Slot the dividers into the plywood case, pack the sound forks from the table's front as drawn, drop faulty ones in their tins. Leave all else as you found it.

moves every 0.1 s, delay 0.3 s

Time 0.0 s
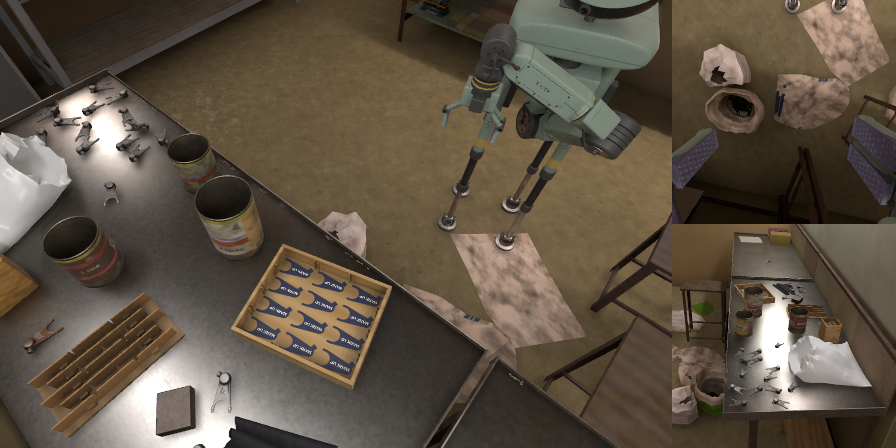C555 R586683453500600500591500459120e662665430

hold
R500498500
R500494500e500494500
R500489500e500488500
R500484500e501483500
R500479500e500481500
R500474500e499478501
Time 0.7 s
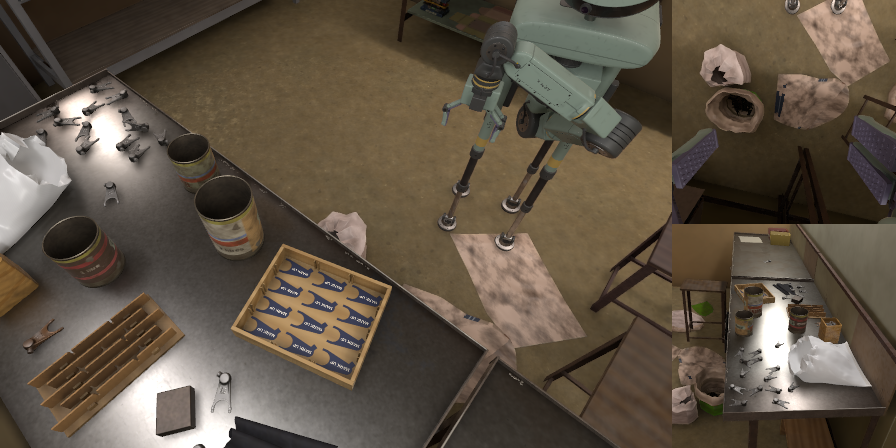C555 R586681453500600500591500459120e662664430

R500475500e499478501
R500478500e500479500
R500480500e500479500
R500480500e500479500
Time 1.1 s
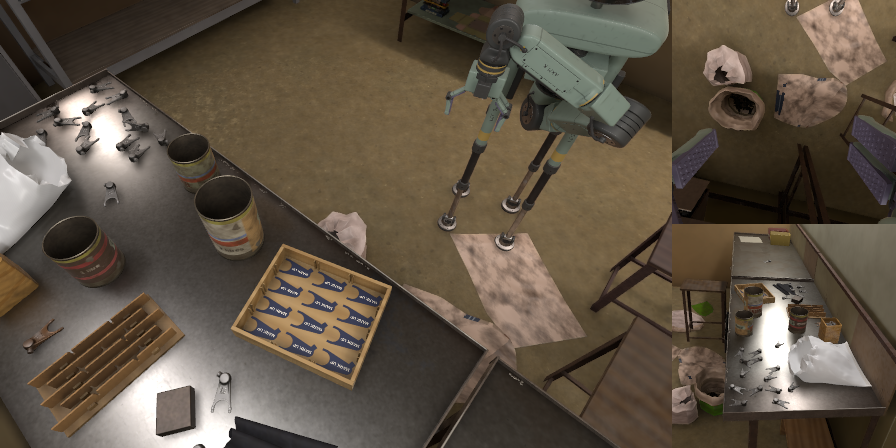C555 R586671453500600500591500459120e662656430

R500481500e501480500
R500480500e500479500
R500479500e500479500
R500479500e500479500
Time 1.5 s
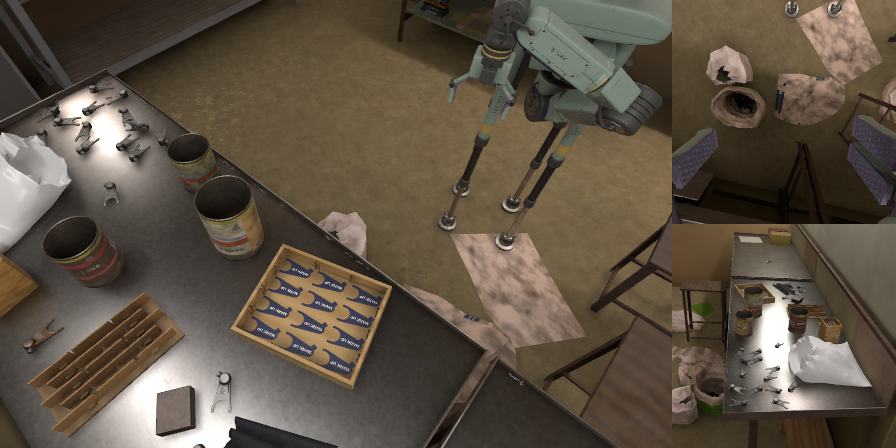C555 R586662453500600500591500459120e662646430

R500479500e500479500
R500479500e500479500
R500480500e500480500
R500481500e500481499
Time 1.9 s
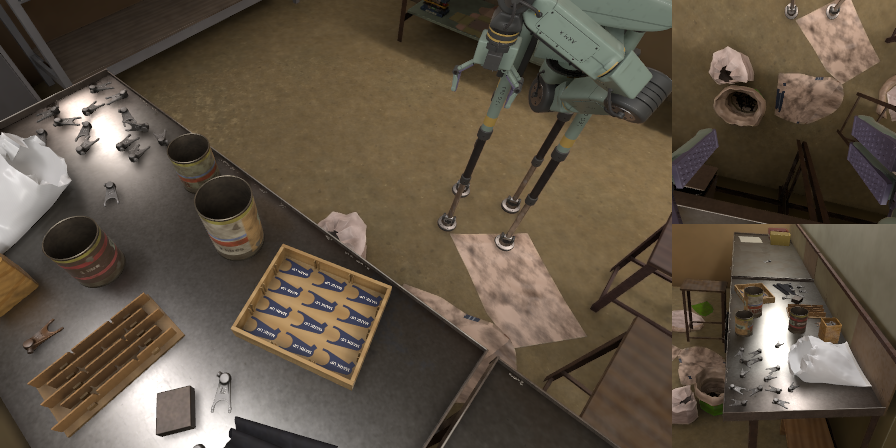C555 R586653453500600500591500459120e662637430

R500481500e500480500
R500480500e500479500
R500480500e500479500
R500482500e501480499
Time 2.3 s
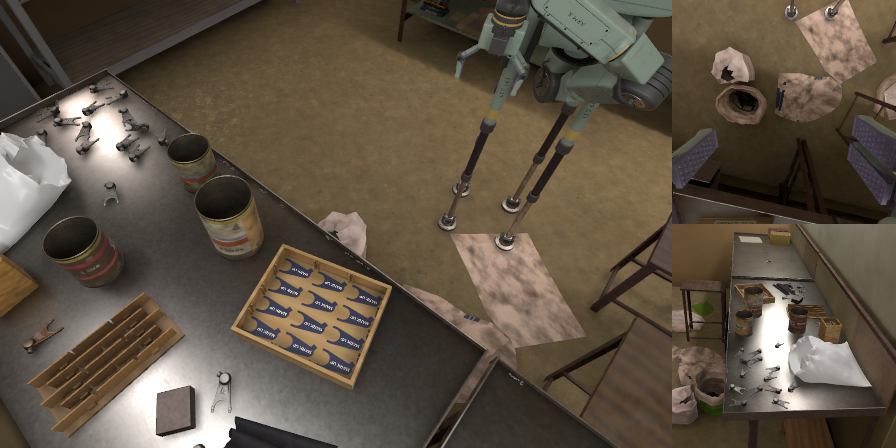C555 R586644453500600500591500459120e662629430

R500487500e501483498
R500493500e501491498
hold
hold
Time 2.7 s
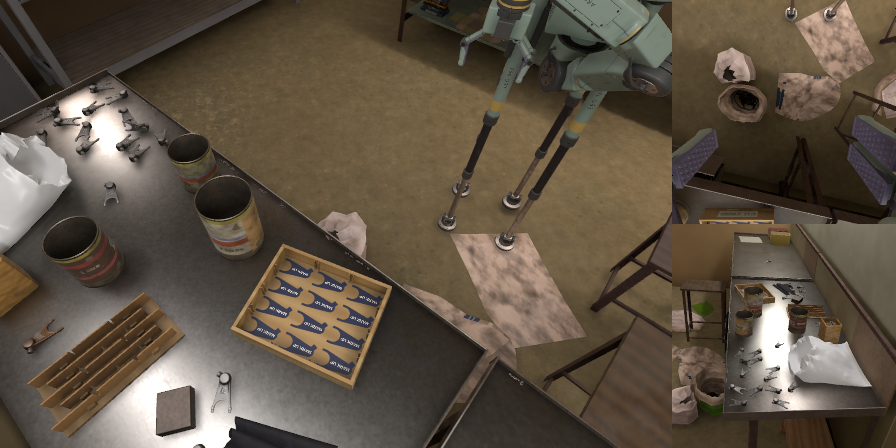C555 R586636453500600500591500459120e662618430

hold
B500499500
B499496501
B499493501
B499491502
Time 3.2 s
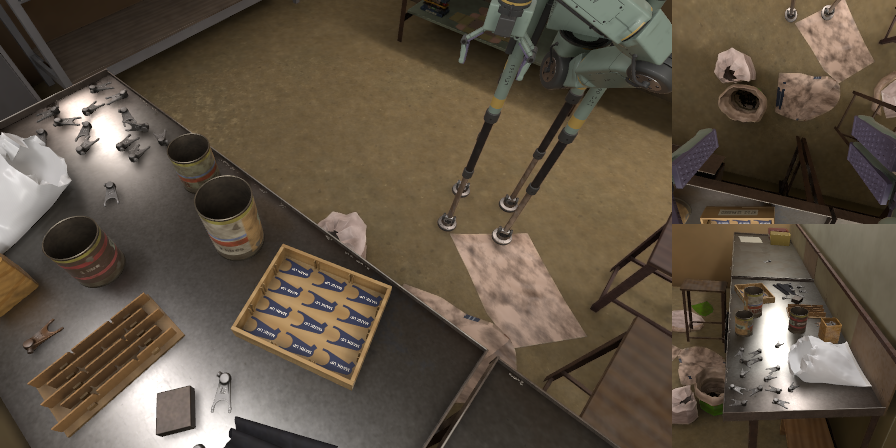C555 R586635453500600500591500459120e662617429

B498488502
B498485503
B497483503
B497480504
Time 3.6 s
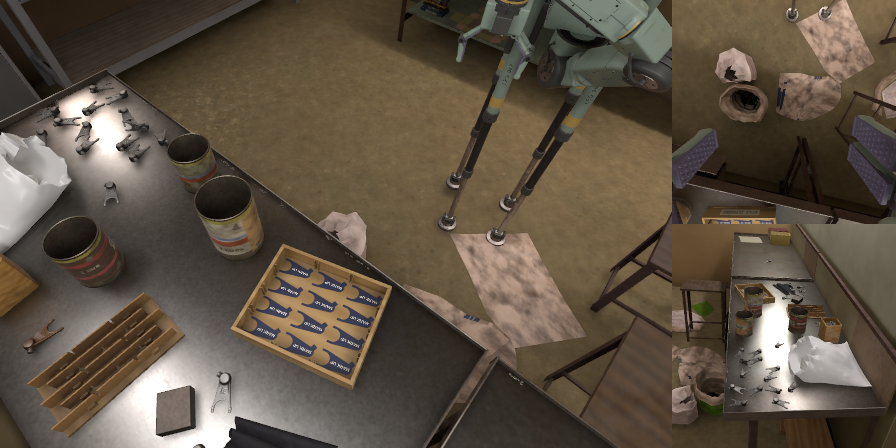C555 R584635454500600500591500459120e660617431

B497478504
B496475505
B496473505
B496471506
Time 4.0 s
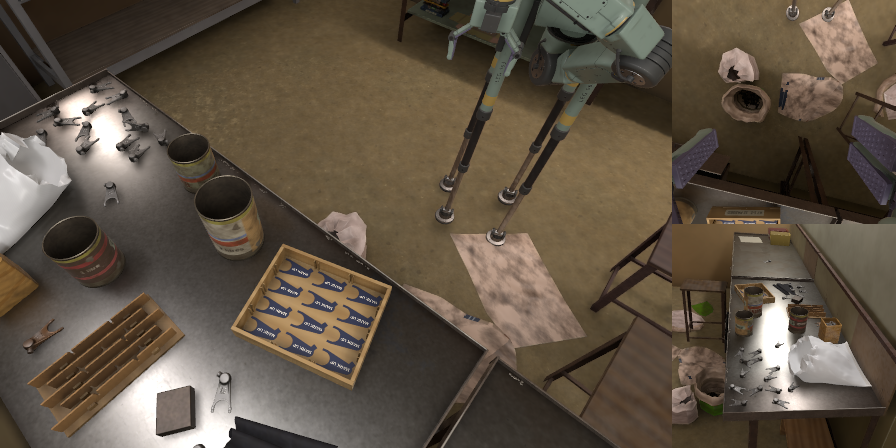C555 R579635457500600500592500460120e655617435

B495469506
B495467506
B495465506
B495463507
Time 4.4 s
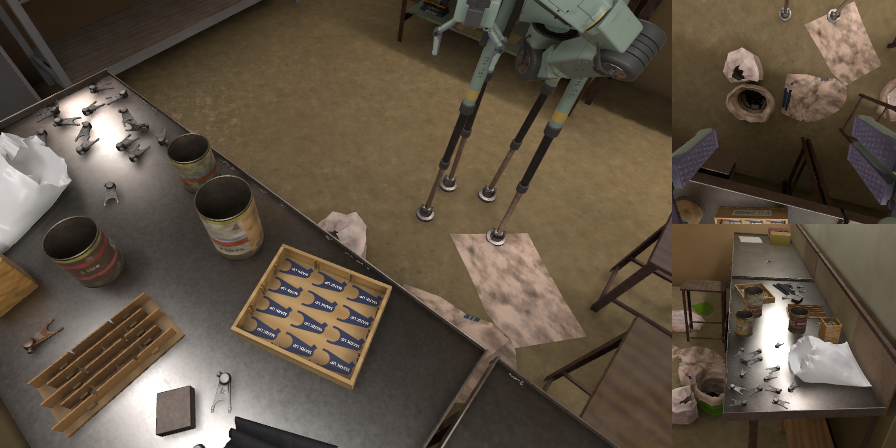C555 R571635461500600500592500461120e647617440

B494461508
B494460508
B494459508
B494457508
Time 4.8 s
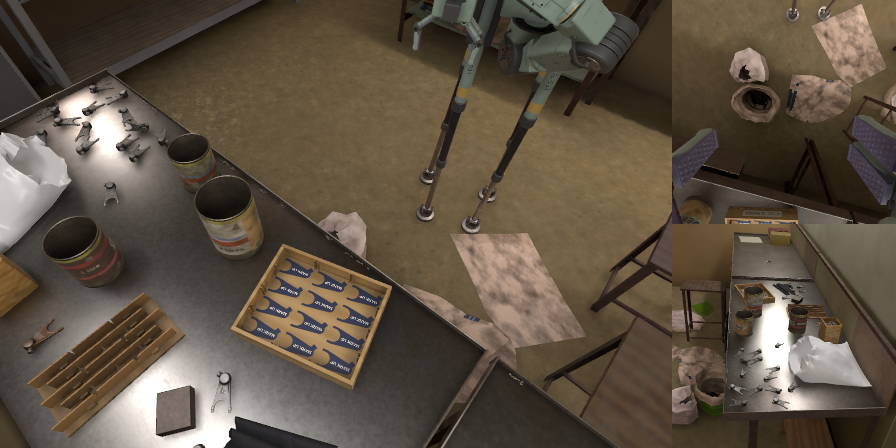C555 R558635468500600500593500463120e633617450

B493456508
B493456508
B493455508
B494455509
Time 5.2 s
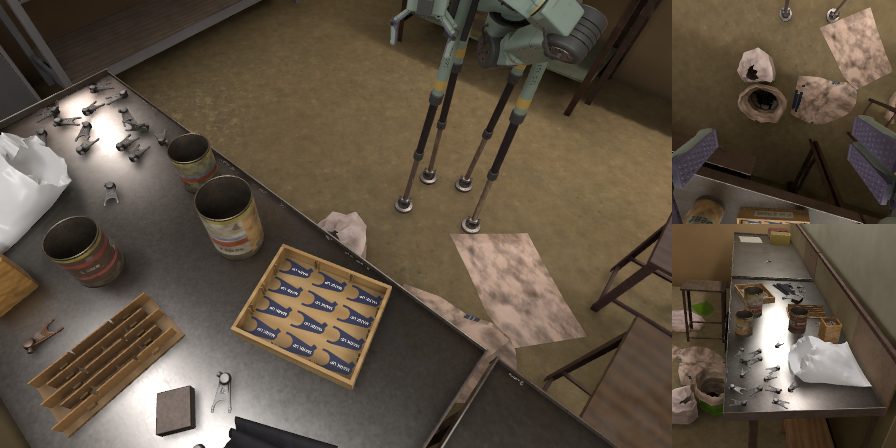C555 R546635474500600500594500466120e624617456

B494454509
B493455509
B493454509
B493454508
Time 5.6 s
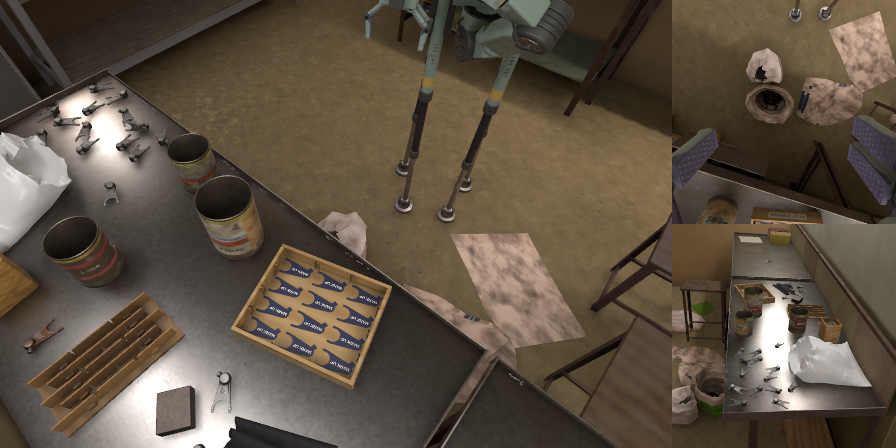C555 R532635481500600500595500468120e609617466

B493455508
B494456508
B494456509
B494457508
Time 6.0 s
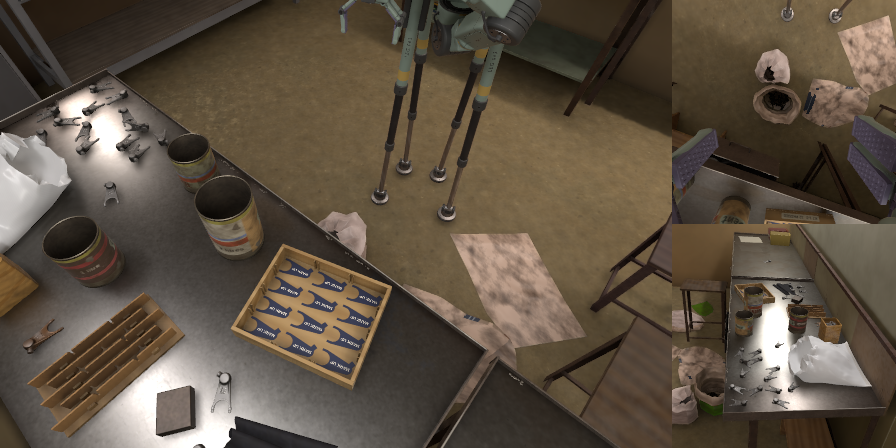C555 R517635488500600500596500470120e595617474

B494458508
B494459508
B494461507
B494463507
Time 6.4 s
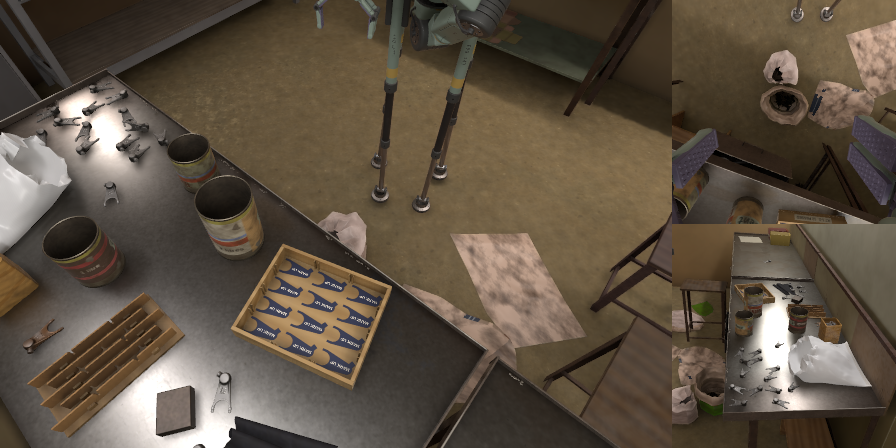C555 R502635494500600500596500473120e581617482

B495465507
B495466507
B495467506
B495470505
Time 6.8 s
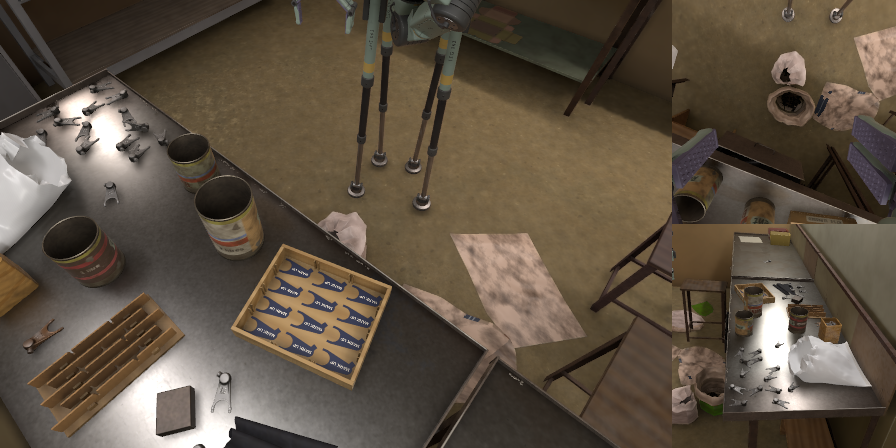C555 R488635499500600500597500475120e567617489

B496472505
B496474505
B497476505
B497479504
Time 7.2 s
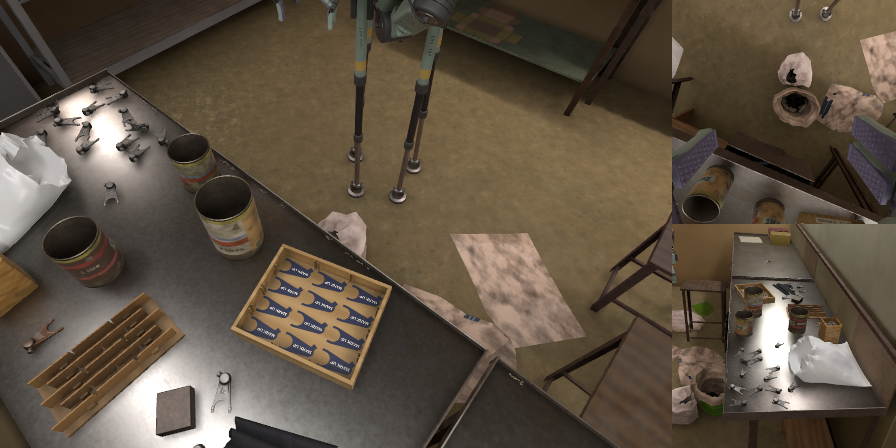C555 R477635503500600500597500477120e556617495

B497482504
B497484503
B498487502
B499489502
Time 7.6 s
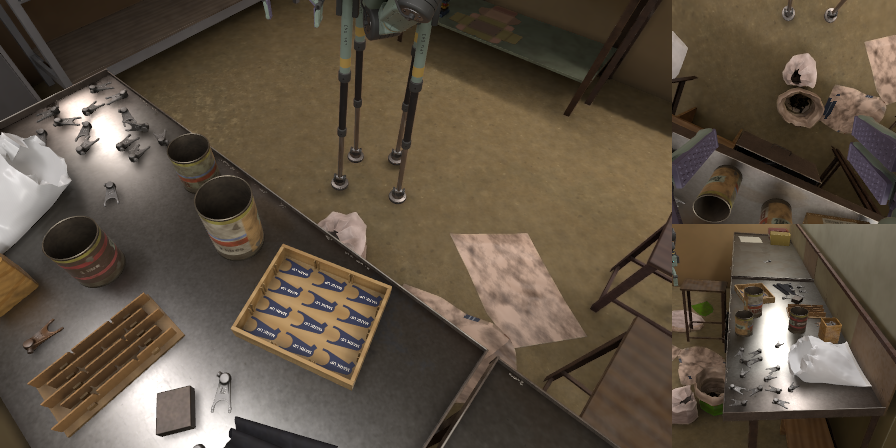C555 R469635506500600500598500478120e548617499

B499492502
B499495501
hold
B500497500
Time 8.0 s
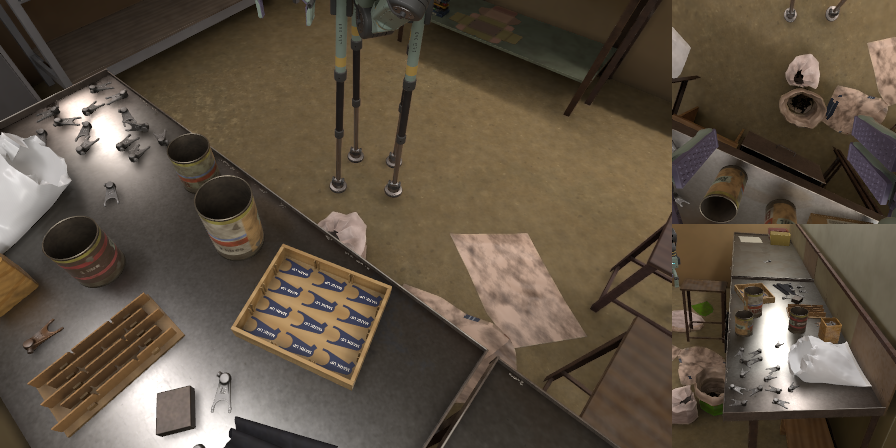C555 R464635507500600500598500479120e544617501

B500492502
B500485503
B500479504
B499472505
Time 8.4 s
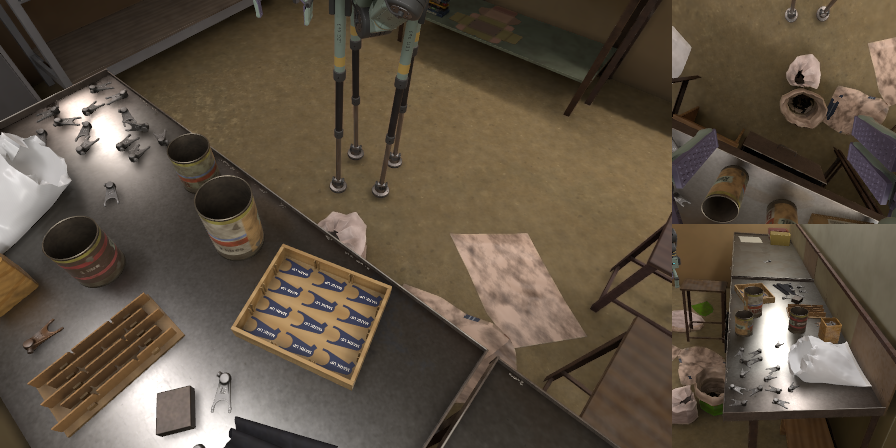C555 R463635508500600500598500479120e542617502

B499468506
B500464507
B500462508
B500460508
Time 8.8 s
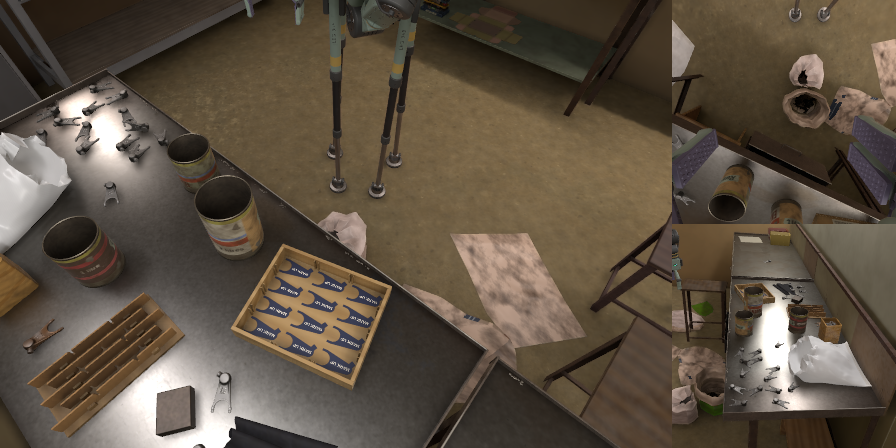C555 R457635509500600500598500480120e536617503

B499460508
B499461508
B499463507
B500466506
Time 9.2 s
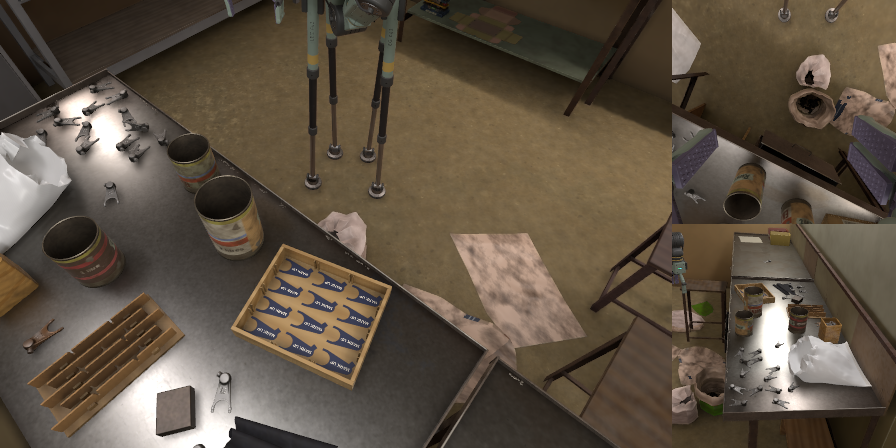C555 R443635510500600500598500483120e522617507

B500469506
B500475505
B500482504
B500488503
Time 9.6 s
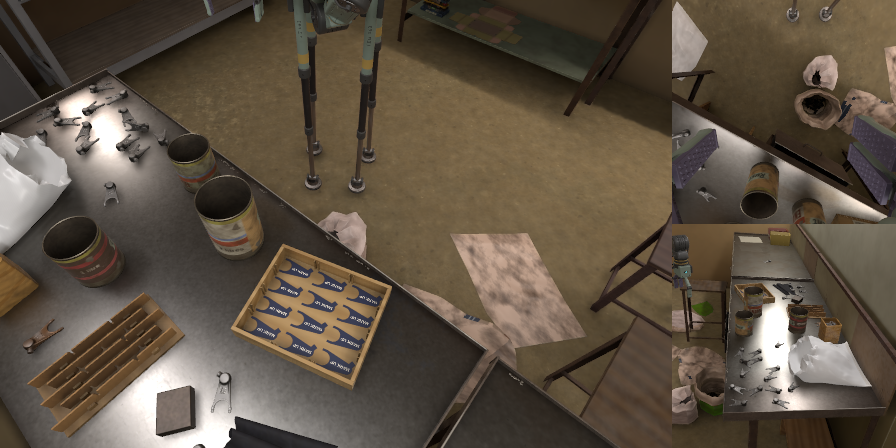C555 R430635512500600500599500485120e509617510

B500494501
B501496501
B504492502
B507484503
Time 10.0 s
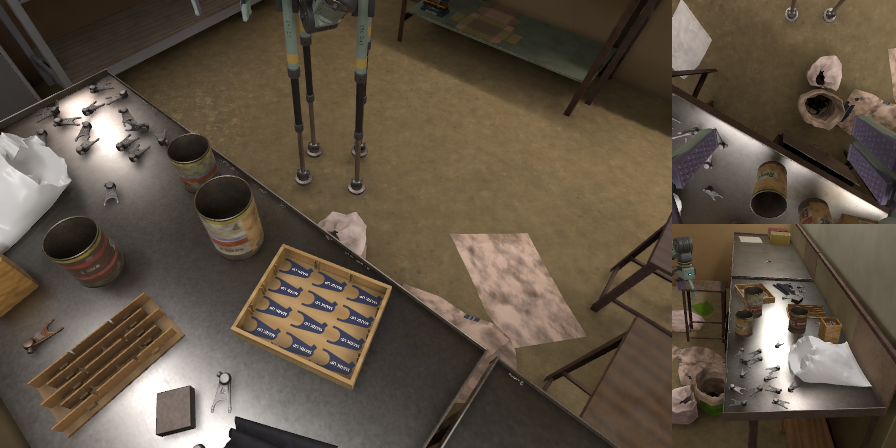C555 R423635512500600500599500486120e502617512

B511477504
B514471505
B516466507
B518463508
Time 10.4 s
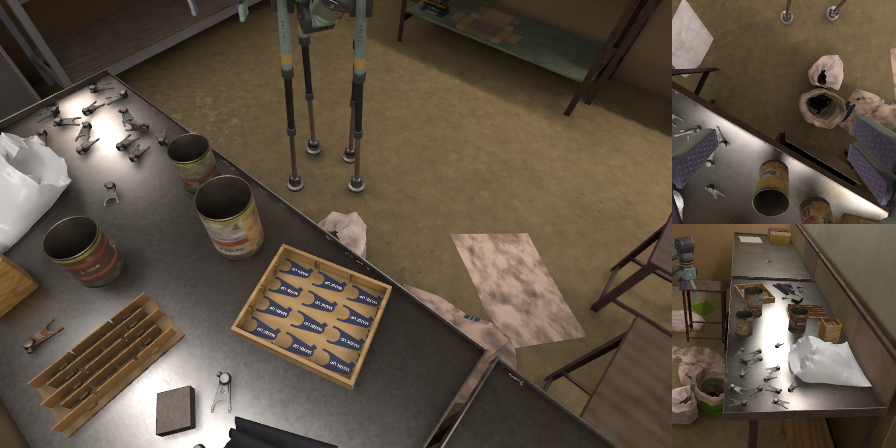C555 R420635511500600500599500487120e499617511

B519461508
B519460508
B519461508
B518463508
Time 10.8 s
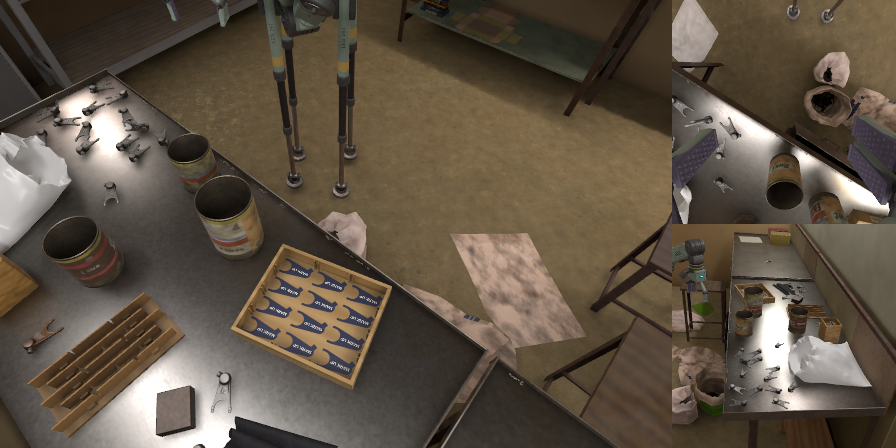C555 R407635505500600500599500489120e487617506

B516467506
B514472505
B511478505
B508483504
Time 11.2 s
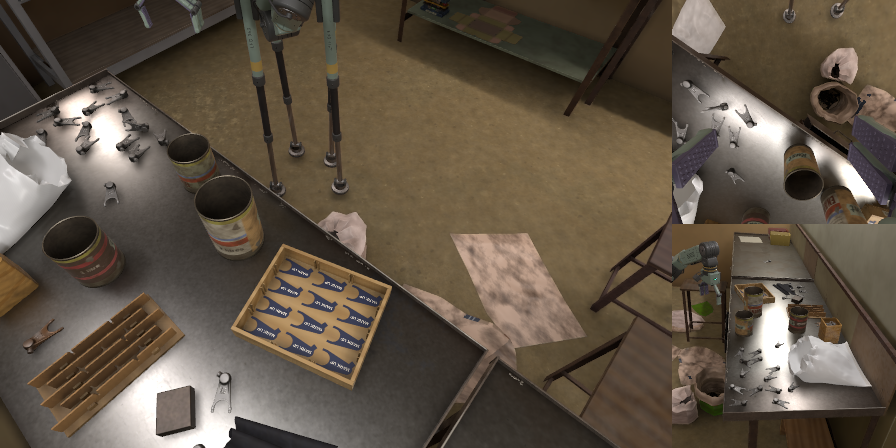C555 R392635497500600500600500491120e472617500

B504490502
B503496501
B507496502
B516490503
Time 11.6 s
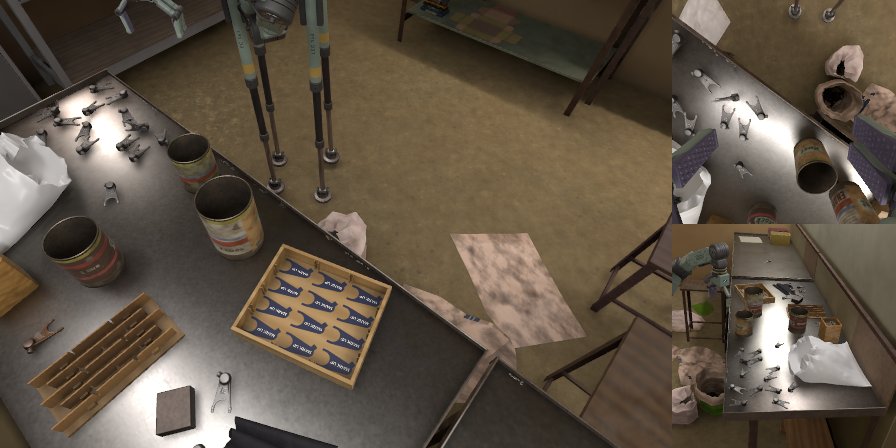C555 R383635492500600500600500492120e463617496

B527482506
B536476508
B544472510
B550468511
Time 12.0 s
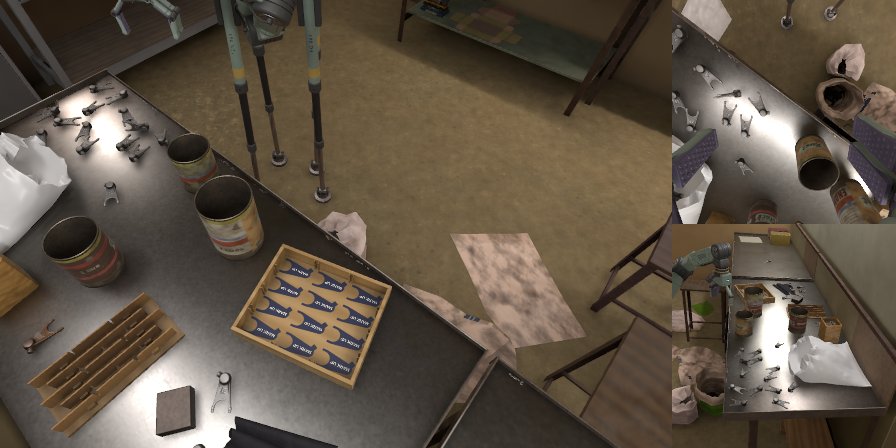C555 R382634489500600500600500493120e461617493

B553466512
B555465512
B555465512
B552467512
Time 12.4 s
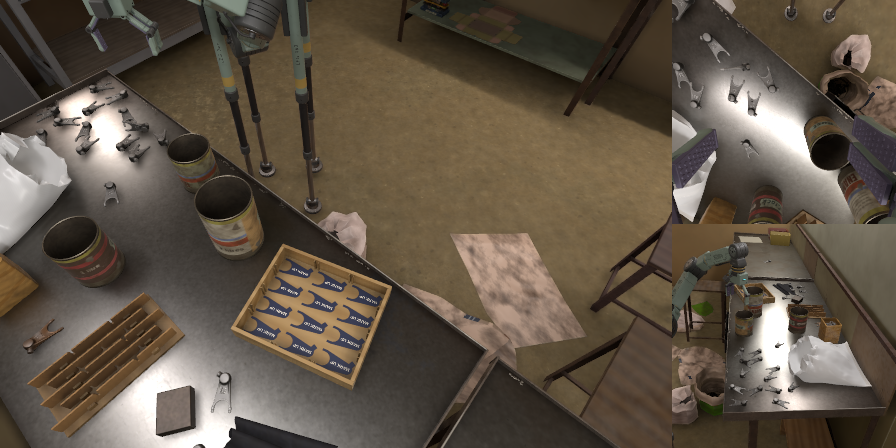C555 R372635469500600500600500496120e451617476

B550469512
B544472510
B537476508
B528482507
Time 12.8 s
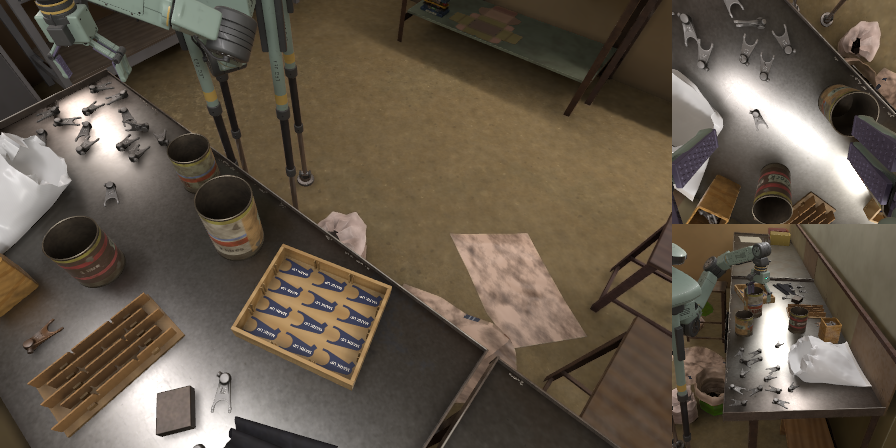C555 R361635444500600500600500500120e440617454

B519488505
B509494502
hold
hold
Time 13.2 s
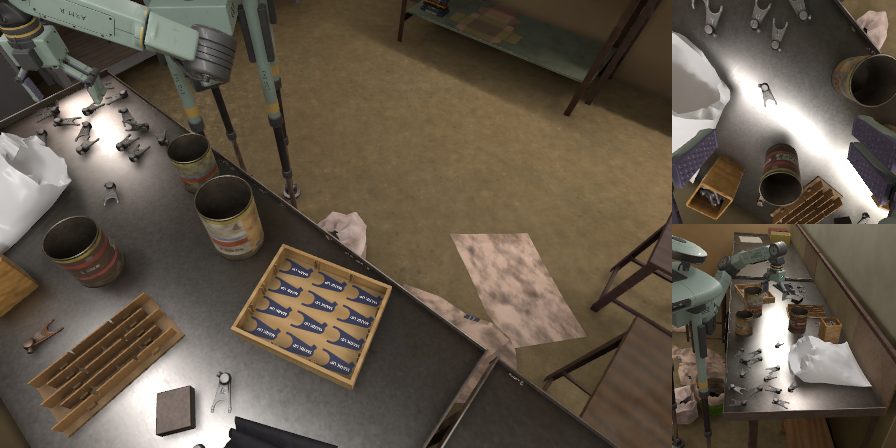C555 R354635426500600500600500502120e433617438

hold
hold
hold
hold
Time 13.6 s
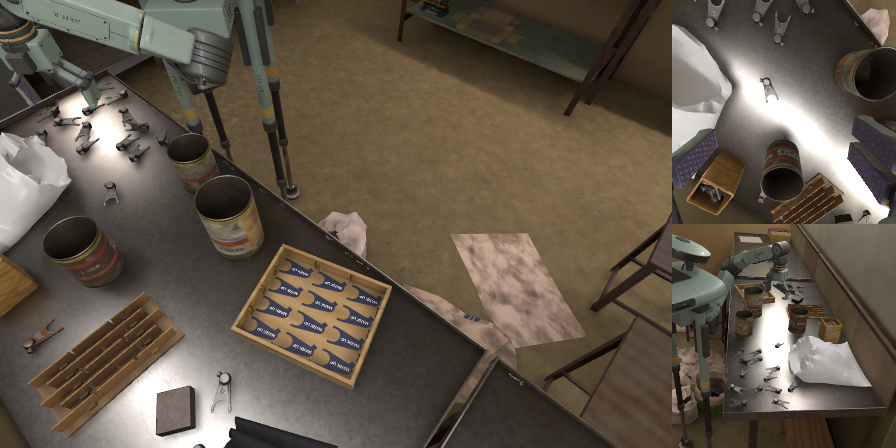C555 R353635424500600500600500502120e432617436

R502500492500496500460
R504500482499490501460
R506500469498483502460
R508500458498477502460
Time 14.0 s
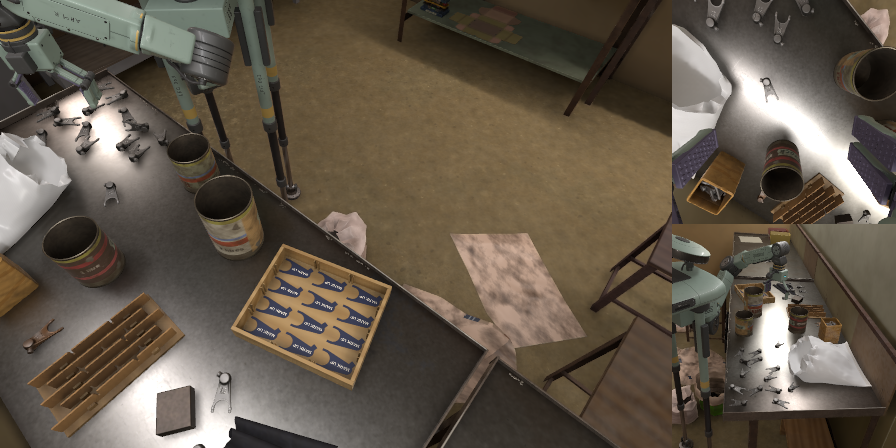C555 R353635424500600500600500502120e432617436

R509500451498474502460
R510500449498473503460
R510500448498471504460
R510500448498471504460
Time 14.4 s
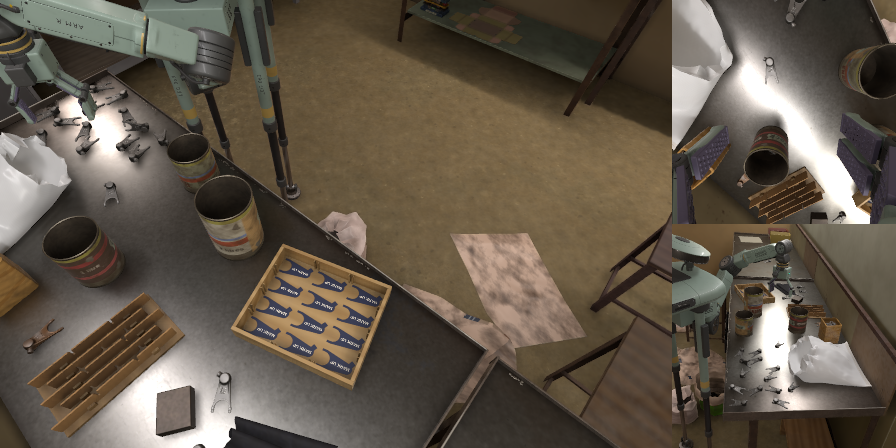C555 R356635411498600498596502526100e432617437

R510501448498471504460
R510504449498471504460
R510510449498470504461
R509517451499470505500
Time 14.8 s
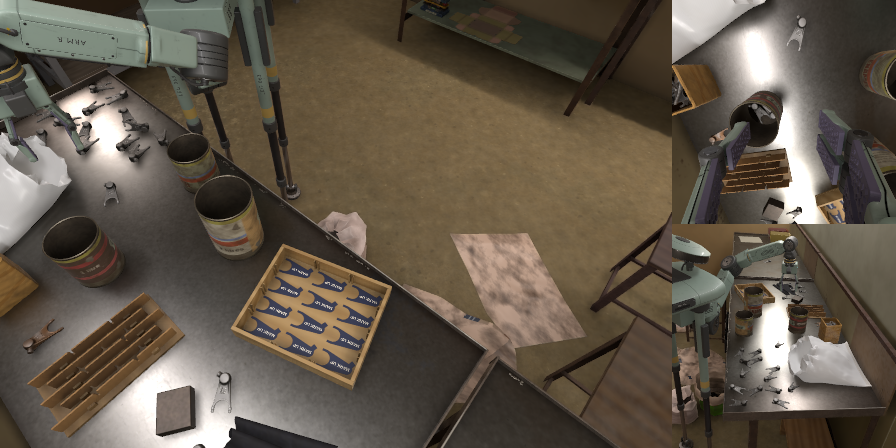C555 R360635389495600495577507563063e430617436

R508526454499469505500
R507533458499469506500
R506537464499471506500
R506540467500471506500
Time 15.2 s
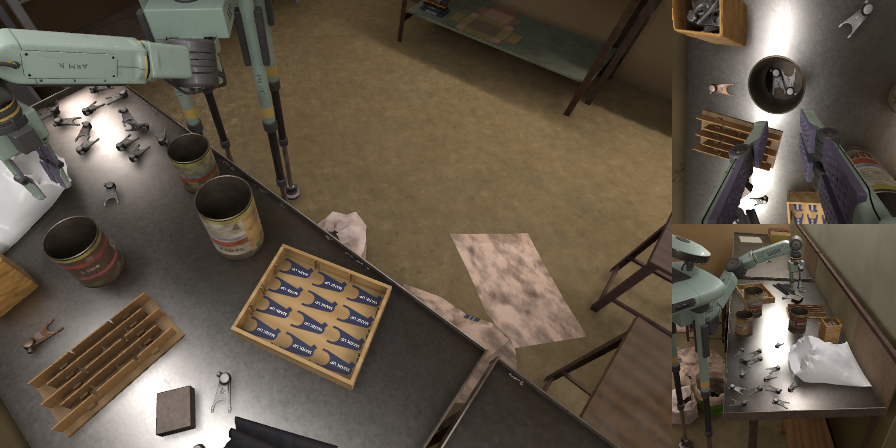C555 R364639367491599492542511590027e424619432

R506542468500472506500
R505543468500472506500
R506542468501472507500
R506542468501472507500
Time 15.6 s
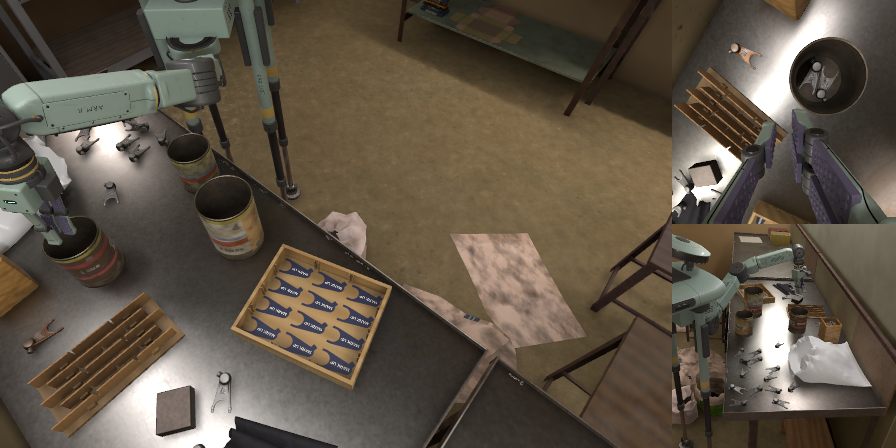C555 R367654351488598487498512599015e424626427

R505542468501473507500
R504540470501474507500
R504533475501478506500
R503526480501483505500
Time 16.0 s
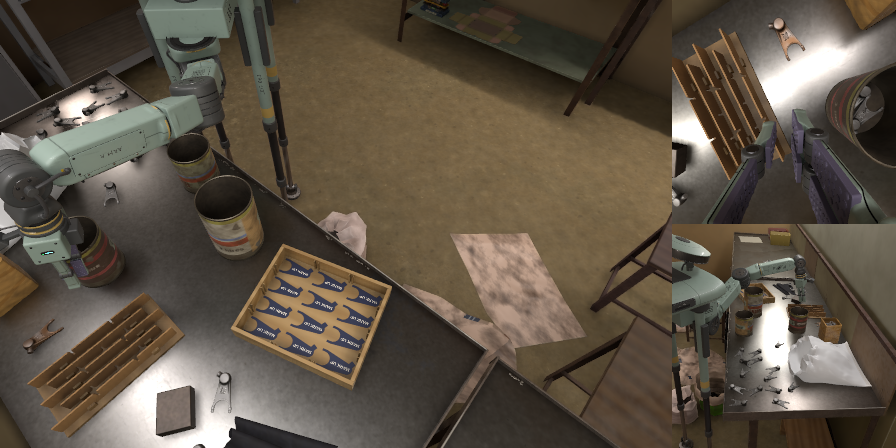C555 R370675335484597483452508587015e423638421

R501516488500489503500
R501509494500494502500
hold
R500501499
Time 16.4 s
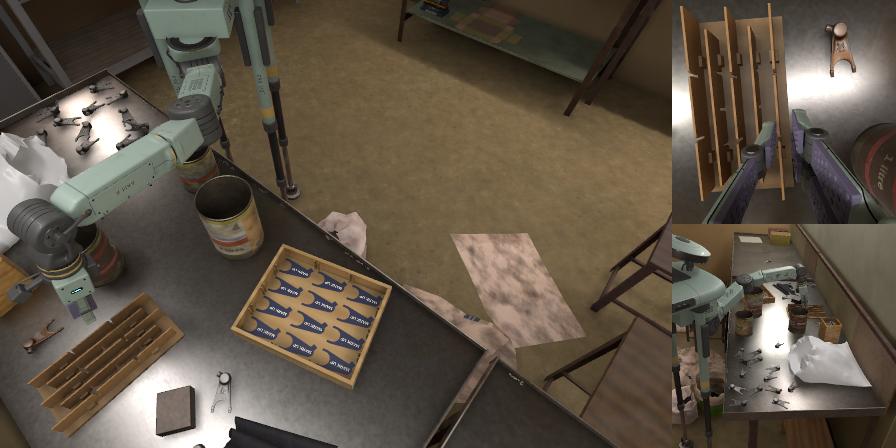C555 R372688325482596481428500569015e420645418

R499500500499500500500
hold
R500499500
R500500500
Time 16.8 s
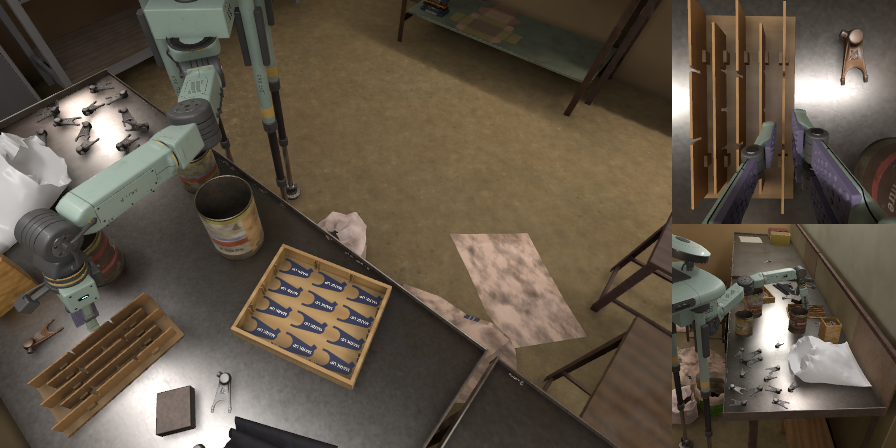C555 R372690324481596480426499567015e420646418

R500505500
R500511499
R501515499
R500516500500501499500
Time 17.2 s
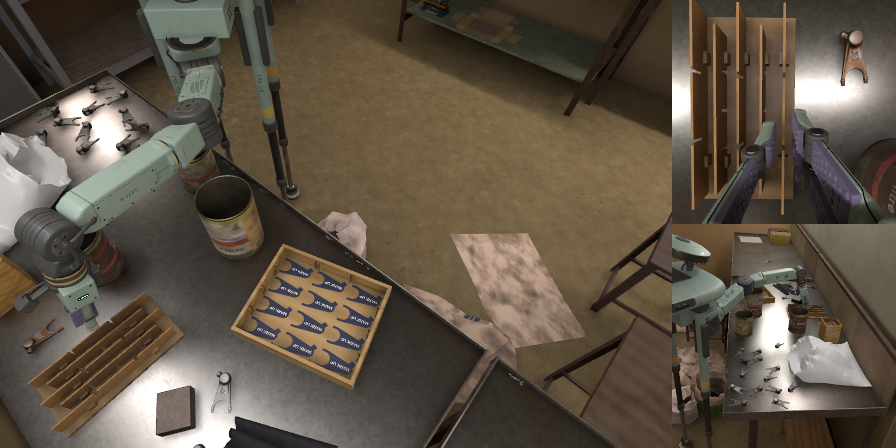C555 R372690324481596479425500567015e421646418

R500517500
R500516500
R501511500
R500507500
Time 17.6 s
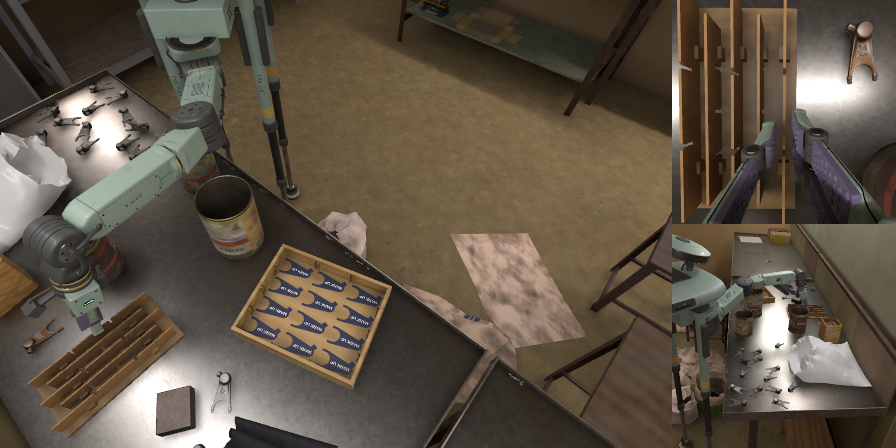C555 R372695324482596479426500567015e422648418

R500503500
hold
R500500500500500500485
hold
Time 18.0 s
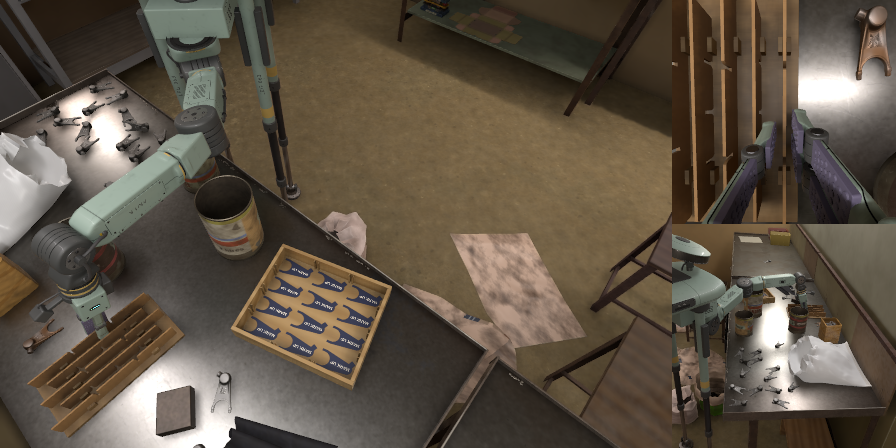C555 R372701324482596479426501567015e423651417

hold
hold
hold
hold
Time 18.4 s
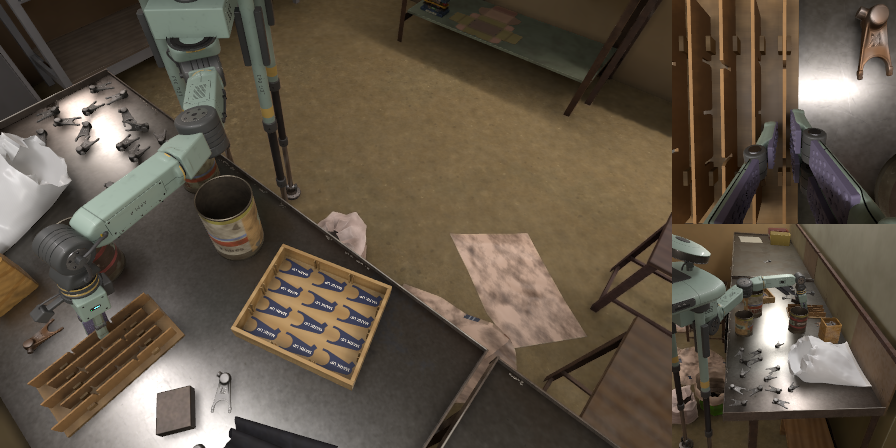C555 R372701324482596479426501567005e423651417

hold
hold
Re499497500
Re497487502
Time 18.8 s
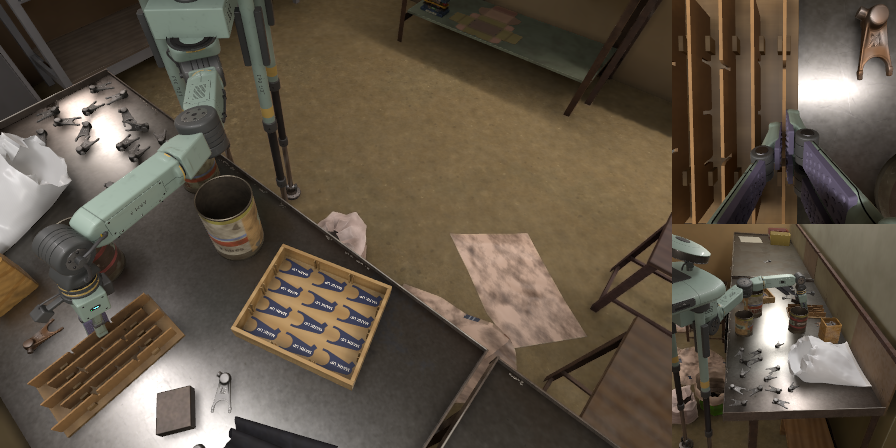C555 R372701324482596479426501567002e423651417

Re494480503
Re492479503
Re492481504
Re491482504
